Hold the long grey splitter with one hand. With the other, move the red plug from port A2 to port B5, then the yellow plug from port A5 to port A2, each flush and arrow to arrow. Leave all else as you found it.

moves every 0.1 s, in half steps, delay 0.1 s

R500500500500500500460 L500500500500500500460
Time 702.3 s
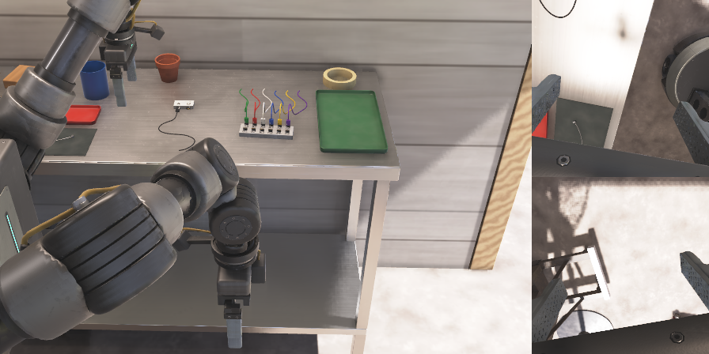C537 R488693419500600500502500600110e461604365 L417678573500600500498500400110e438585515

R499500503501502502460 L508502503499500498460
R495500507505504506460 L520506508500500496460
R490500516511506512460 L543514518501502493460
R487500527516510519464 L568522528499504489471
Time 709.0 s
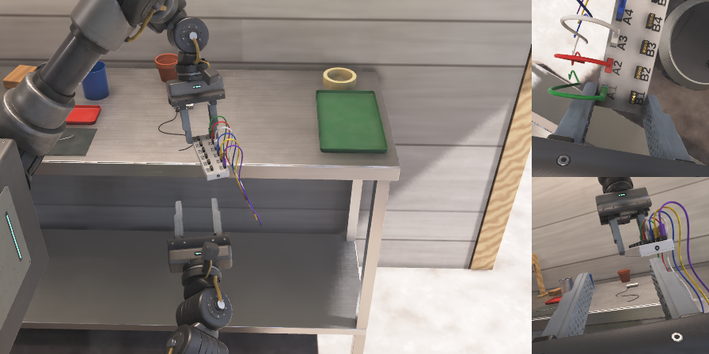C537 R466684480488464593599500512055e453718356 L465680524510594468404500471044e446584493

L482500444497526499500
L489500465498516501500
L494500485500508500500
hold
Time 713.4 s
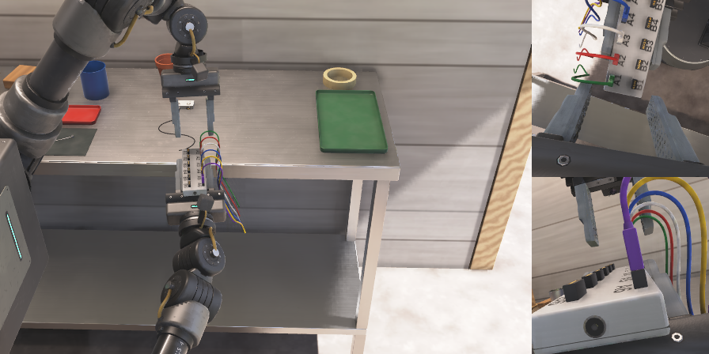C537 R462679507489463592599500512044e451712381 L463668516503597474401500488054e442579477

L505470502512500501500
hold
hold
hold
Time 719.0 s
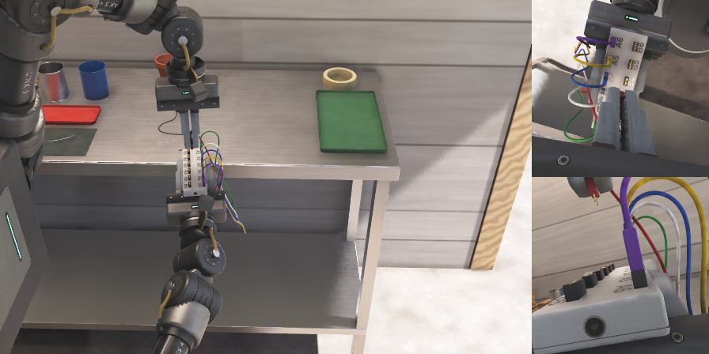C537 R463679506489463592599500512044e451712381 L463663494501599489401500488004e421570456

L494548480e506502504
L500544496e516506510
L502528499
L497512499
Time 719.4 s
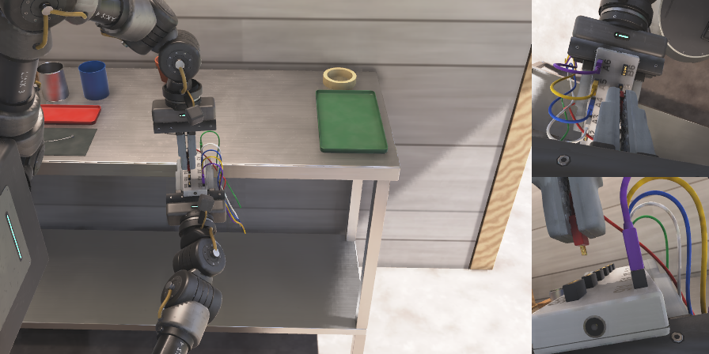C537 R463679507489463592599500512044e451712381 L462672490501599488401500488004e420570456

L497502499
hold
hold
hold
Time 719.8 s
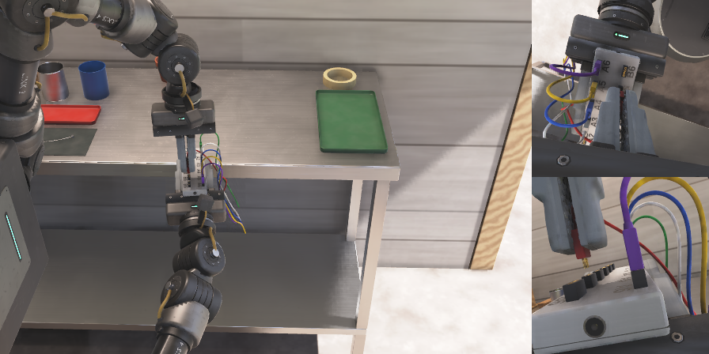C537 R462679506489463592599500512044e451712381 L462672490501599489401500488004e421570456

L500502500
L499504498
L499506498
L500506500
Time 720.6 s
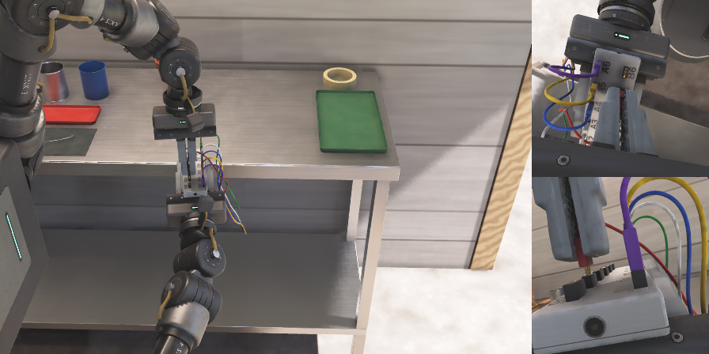C537 R463679506489463592599500512044e451713381 L462674490501599488401500488004e422571456

L499514498
L498514501
hold
L498508501
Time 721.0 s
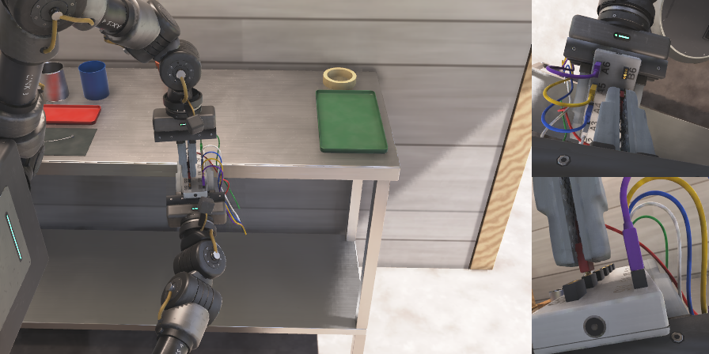C537 R463679506489462592599500512044e450713381 L462675490501599488401500488004e423571456

L499502498
L499496498
hold
hold
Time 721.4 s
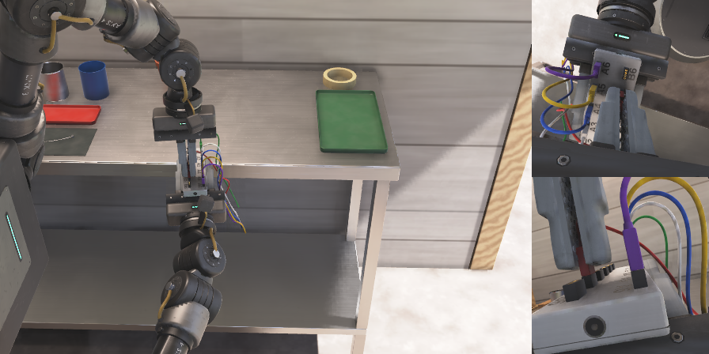C537 R462678506489462592599500512044e451712381 L462675490501599489401500488004e423571456

L500502500
hold
L500502500500500500510
L499500498500500500509
hold
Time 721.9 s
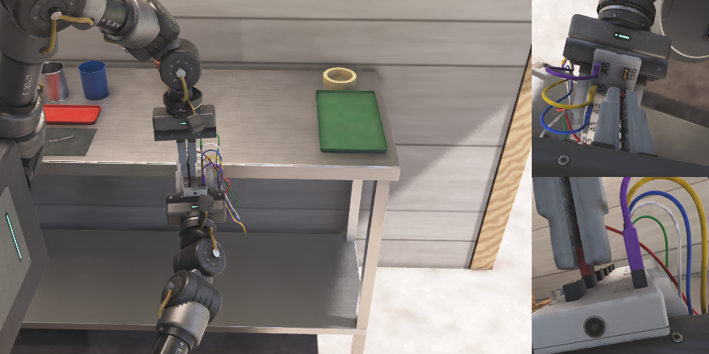C537 R463679506489463592599500512044e451712381 L462675490501599489401500488004e423571456

hold
hold
L500492500502500499500
L499480498
L498460496
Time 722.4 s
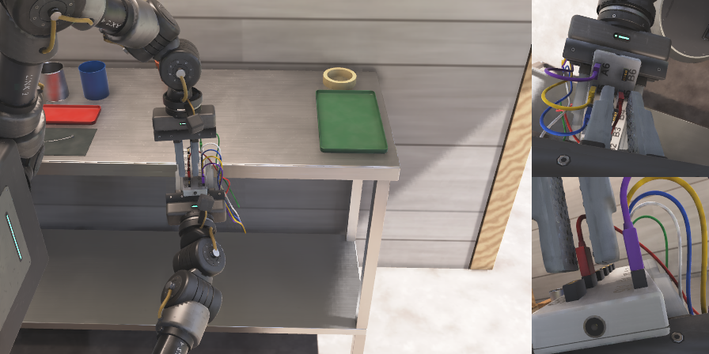C537 R463679507489463592599500512044e451712381 L462674490501599489401500488014e422571456

L500446496502506499500
L504448498501524497500e467486501
L509464500500546496500e480490508
L514480502501568493500e496496509
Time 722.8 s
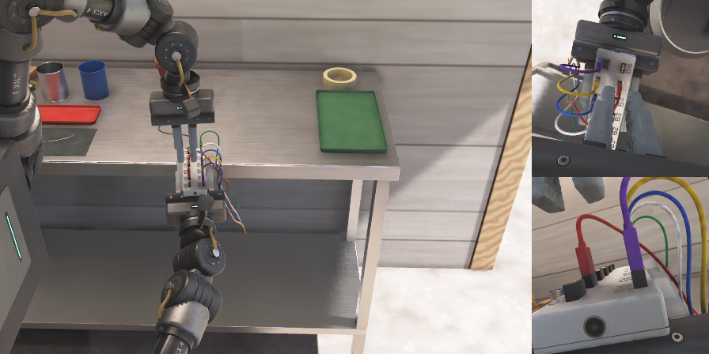C537 R462679506489463592599500512044e451712381 L462665489502599490400501495013e416569454

L517492503503584492500e509502504
L517496503502590490500
L517498503500590491500
L514502502500588491500
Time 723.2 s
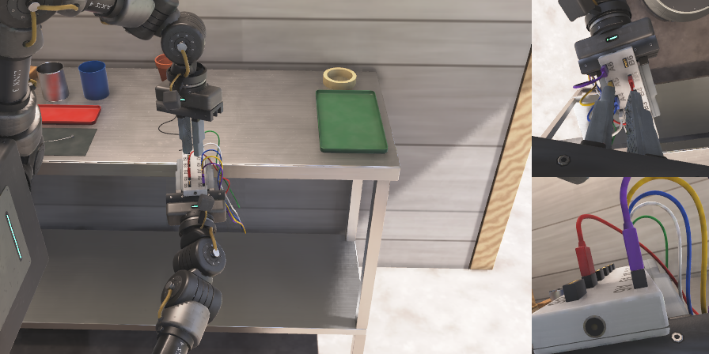C537 R463679507489463592599500512044e451712381 L466662490502599490413506549013e416569456

L510510502503580492500
L507524501502556495500e517508498
L503534501e519506506
L501536502498480501500e521508502
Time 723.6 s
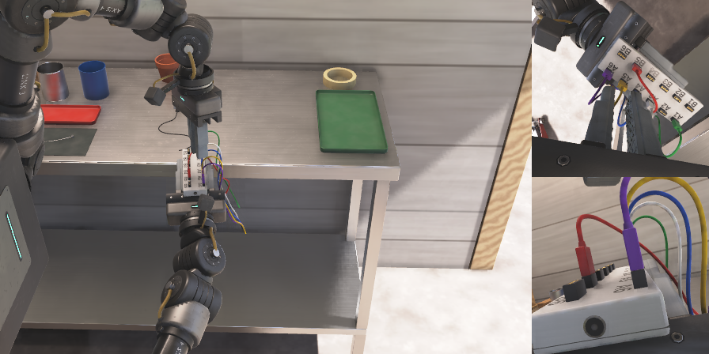C537 R463679507489463592599500512044e451712381 L468664490501599490451509587013e421571455

L501530502500448504500e520508499
L500518500499424507500
L502508499499412507500
L500504500498408510500
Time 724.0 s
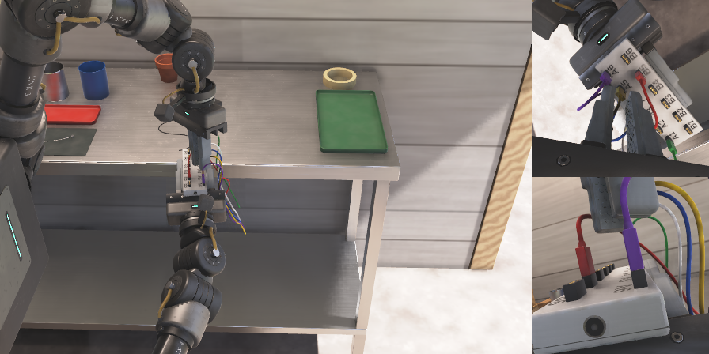C537 R463679507489463592599500512044e451712381 L468671490501599490428508569013e424572456

L500506500498412510500
L500510500500416509500
L500514500499426507500
L500514500500450504500
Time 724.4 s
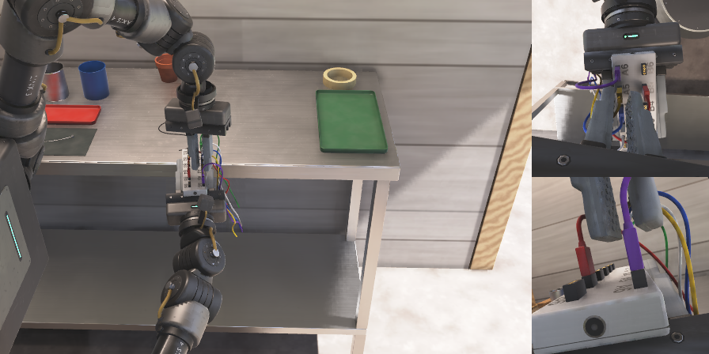C537 R463679507489463592599500512044e451712381 L468672491501599490401503512013e425572456

L500512500499476503500
hold
hold
hold
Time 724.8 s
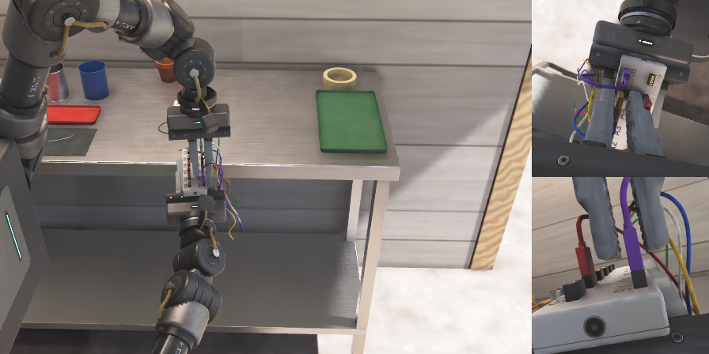C537 R463679507489463592599500512044e451712381 L469674491501599490401500488013e427573456

hold
hold
L500500500500500500487
hold
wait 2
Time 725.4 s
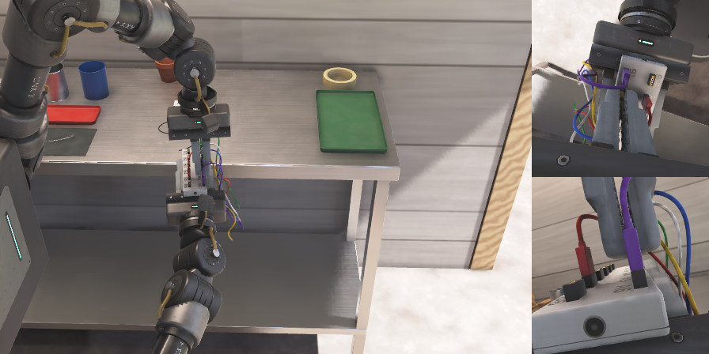C537 R463679507489463592599500512044e451712381 L469674491501599490401500489004e427573456

hold
hold
hold
hold
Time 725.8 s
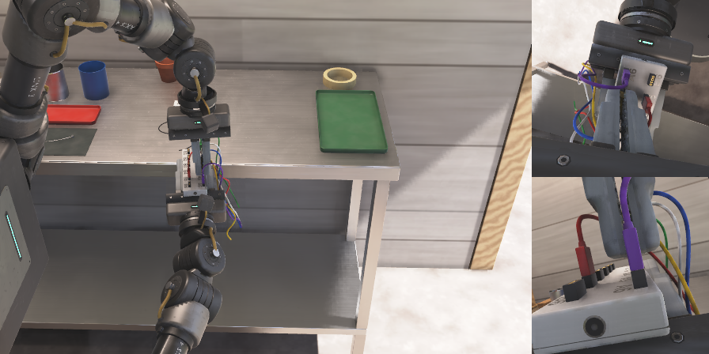C537 R463679507489463592599500512044e451712381 L469674491502599490401500489004e427573456

L497496499
L499490498
L500478500
L501464502
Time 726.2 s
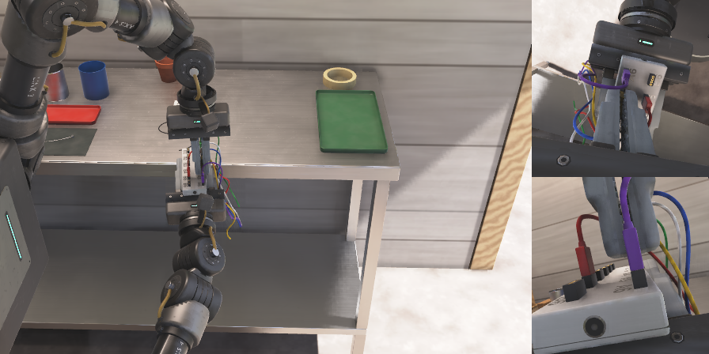C537 R462678507489463592599500511044e451712381 L468674490501599490401500488004e426573456

L499448507e475490499
L497444517e485494497
L494458541e507502505
L493480564e526506525
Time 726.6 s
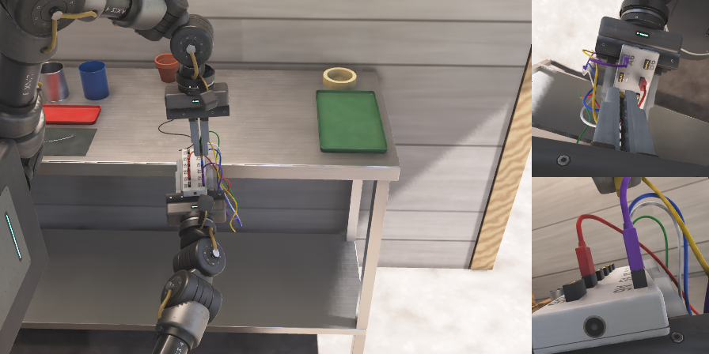C537 R462679506489463592599500512044e451712381 L468663493502599490401501489004e422571456

L493506571
L493524562
L494540537
L497546513
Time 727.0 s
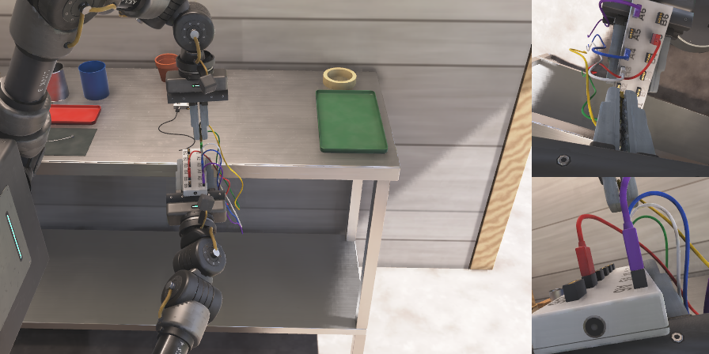C537 R463679507489463592599500512044e451712381 L467665507501599489401500489004e428572462

L500538500
L501522497
L499510498
hold
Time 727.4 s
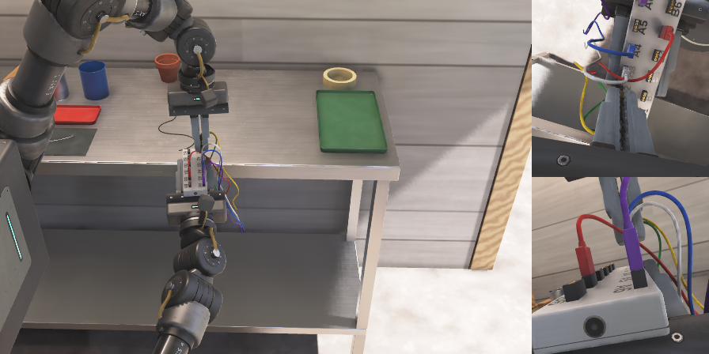C537 R463679506489463592599500512044e451712381 L467672507501599490401500489004e433575463

hold
L500498500
hold
hold
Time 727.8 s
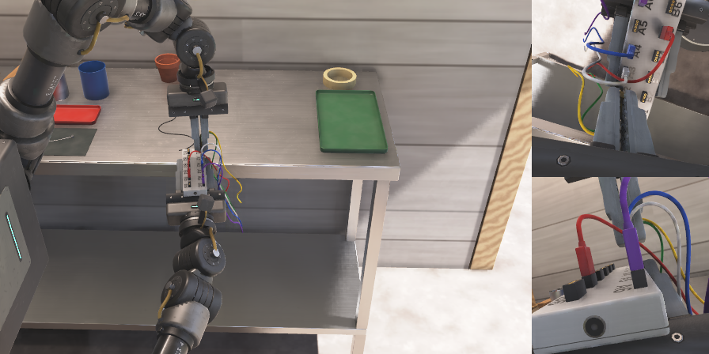C537 R463679506489463592599500512044e451712381 L467672507501599490401500489004e434575463

hold
L500502500
L500504500
L499506498
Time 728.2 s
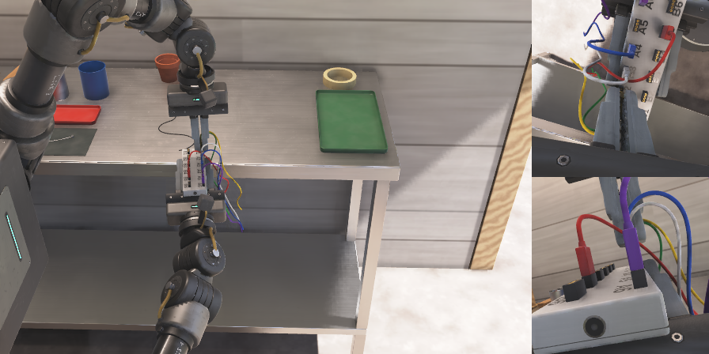C537 R462679507489463592599500512044e451712381 L467672507502599490401500489004e434575463

L499506498
L500508500
L500510500
L500512500
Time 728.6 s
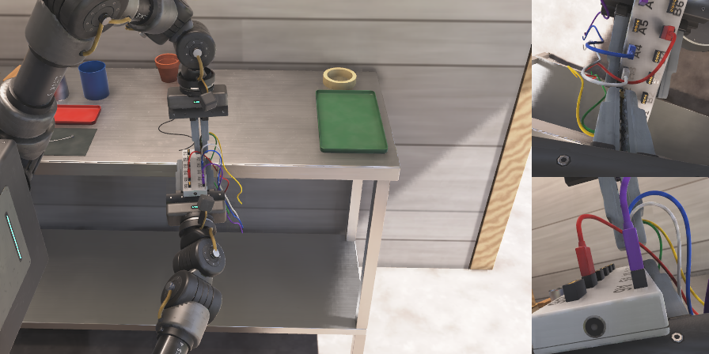C537 R463679506489463592599500512044e451712381 L467674507501599490401500489004e435576463

L500514500
L499514498
L499514498
hold
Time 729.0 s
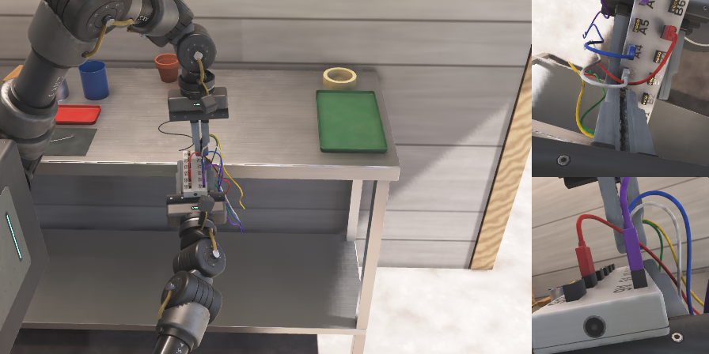C537 R463680507490464593599501512044e451712381 L467675507502599490401500489004e436577463

hold
L500502500
L498496501
L498496501
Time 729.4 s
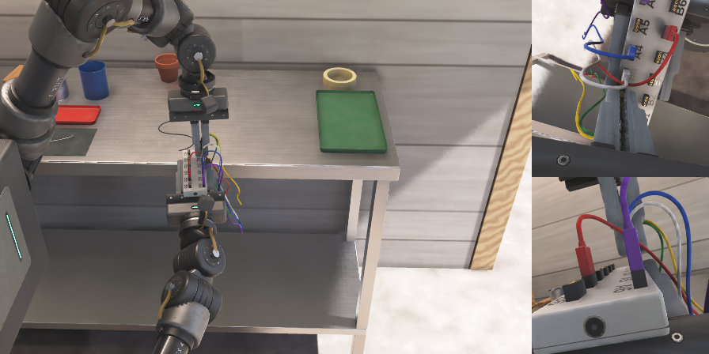C537 R463679507489464593599501512044e451712381 L467675507501599489401500489004e436577463

hold
hold
L500502500500500500540
L500502500500500500540
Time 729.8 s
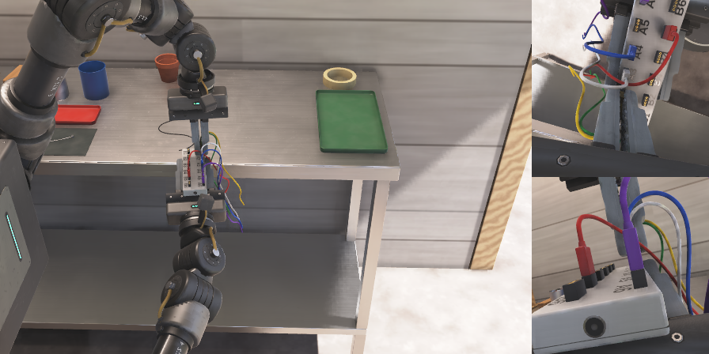C537 R463679507489463592599500512044e451712381 L467674507502599489401500489004e435576463

L500502500500500500540
L499500498500500500540
L499500498500500500527
hold
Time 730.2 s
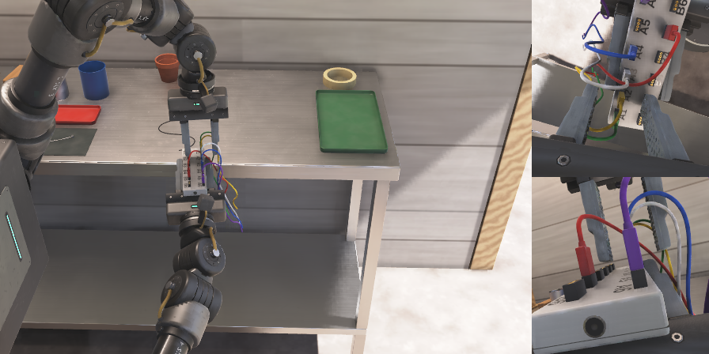C537 R463679507489463592599500512044e451712381 L467675507502599489401500489044e436577464

hold
hold
L500498500
hold
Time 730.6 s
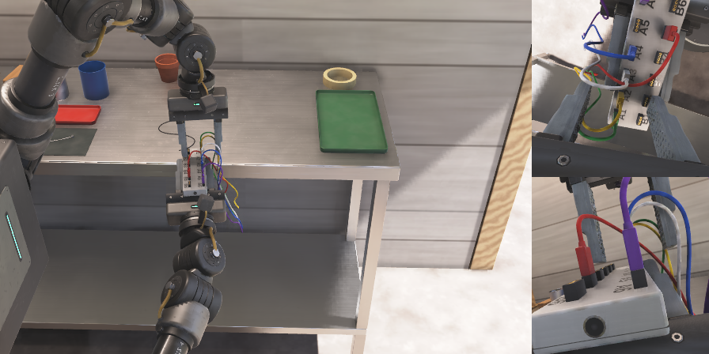C537 R463679507489463592599500512044e451712381 L467675507501599489401500489055e436577463

hold
L500492500
L500482500e483490502
L500464500e472482503
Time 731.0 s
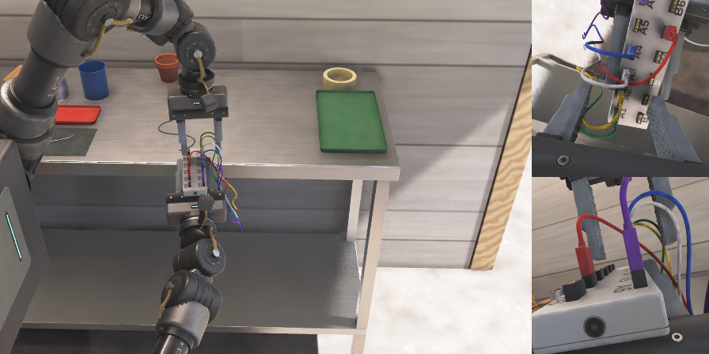C537 R463679507489463592599500512044e451712381 L467674507501599489401500489055e435576463

L498446501
L495444507496500500500
L490456521488500499500
L483476538479500498500e496488576
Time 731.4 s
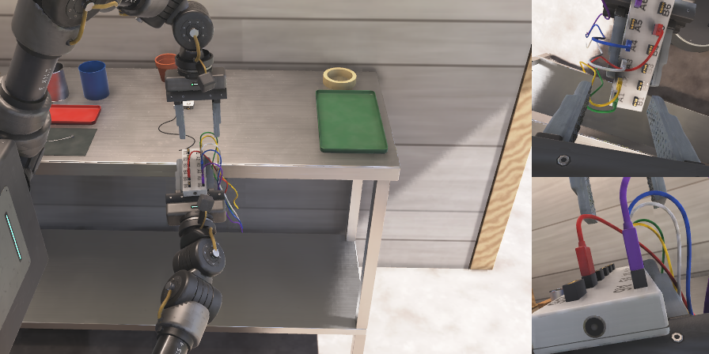C537 R462679506489463592599500512044e451712381 L466664508502599487401500489055e429572465

L476494555470500498500e504494608
L477514548471500497500e505502607
L483532529479500498500
L492546502488500499500
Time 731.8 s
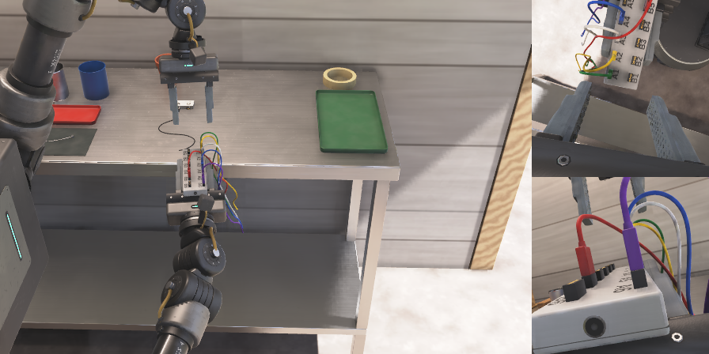C537 R463679507489463592599500512044e451712381 L462664517504595469401500489055e428571484

L500556482496500500500
L502556477
L502550481
L501536488
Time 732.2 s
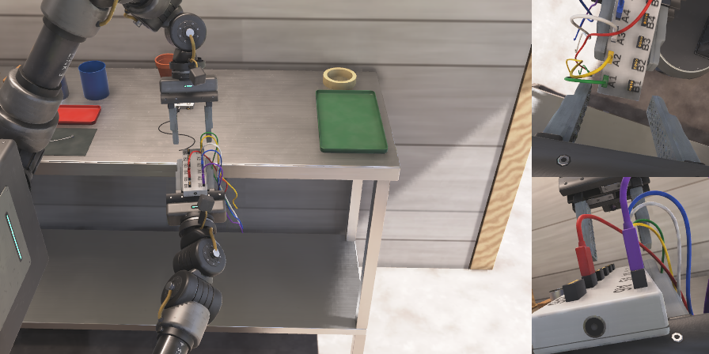C537 R463679506489463592599500512044e451712381 L462675515504594465401500489055e435575488

L500522491
L499512494
hold
hold
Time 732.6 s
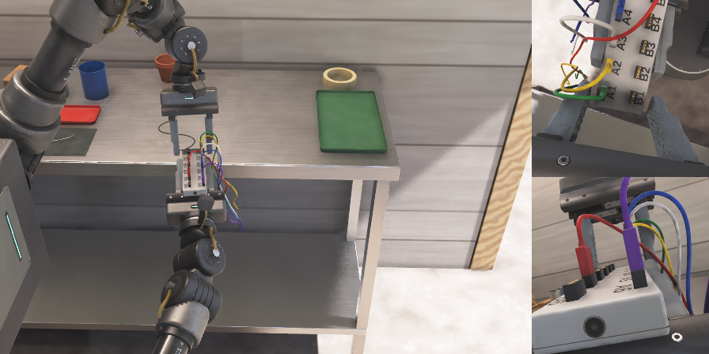C537 R463679507489463592599500512044e451712381 L462680513504594466401500489055e439577487

L500498500
hold
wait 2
L500500500500500500460
L500500500500500500460
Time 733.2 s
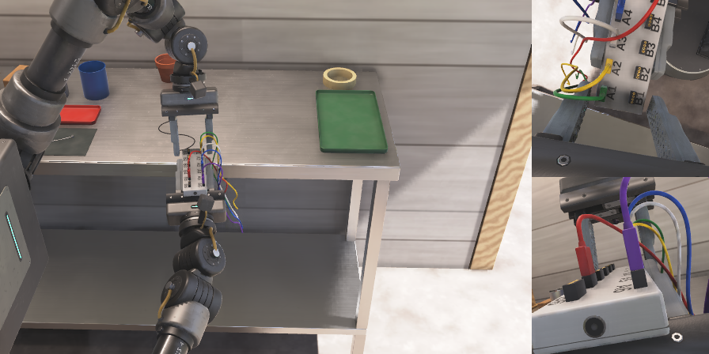C537 R463679507489463592599500512044e451712381 L462679513504594466401500489055e439577487

L500500500500500500460
L499500498500500500490
L499500498500500500490
L499500498500500500490
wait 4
R500500500500500500516
hold
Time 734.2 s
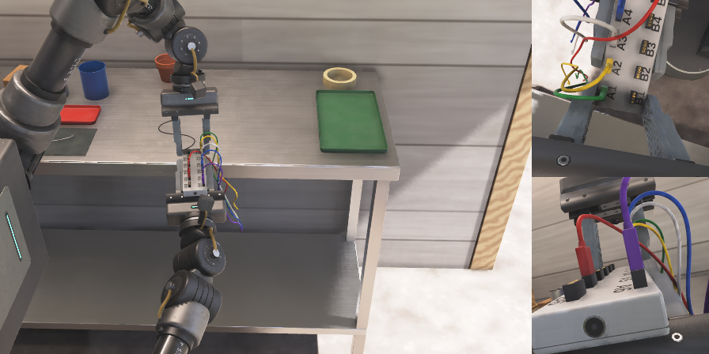C537 R463679506489463592599500512044e451712381 L462679513504594466401500489044e439577487

hold
L500498500
hold
hold
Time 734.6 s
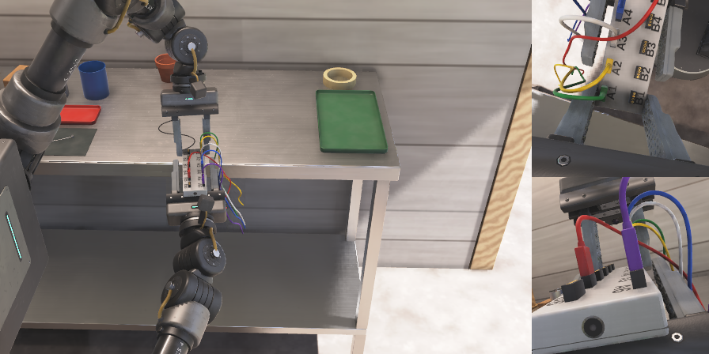C537 R463679507489463592599500512060e451712381 L462679513504594466401500489044e439577487

R498500496 L499498503
R501502488 L498496510
R503508476 L498494526500498500500
R505516457 L500490545500494500500
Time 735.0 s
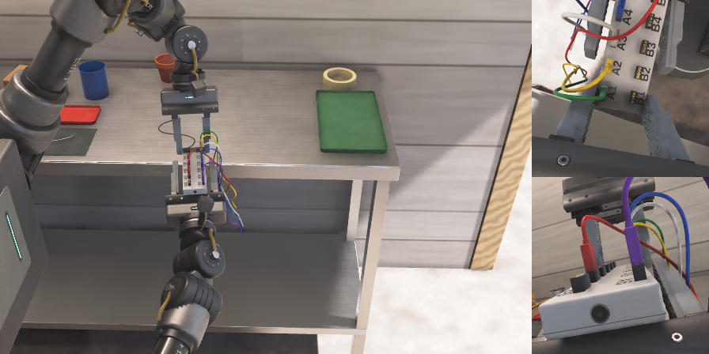C537 R463679505489463592599500512060e451713380 L462679514504594466401500489044e439577487

R505520444 L505486563499486498500e482498557
R507520438497500499500 L511484575499478498500e477498570
R507518443 L518486587500470500500e477504574
R505512461 L522488592500466500500e478508576
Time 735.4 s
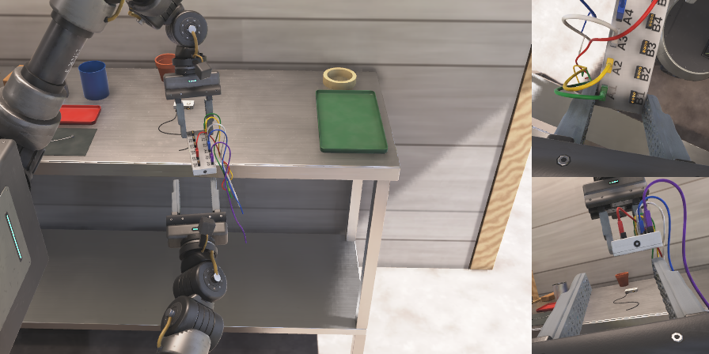C537 R464683493489464593599500511060e452716370 L463676528508594466403500477044e436577498

R502510479 L525490593500462500500e476510575
R500502491 L527488592500462500500
R498500496 L524488591500462500500
L524488591502462499500
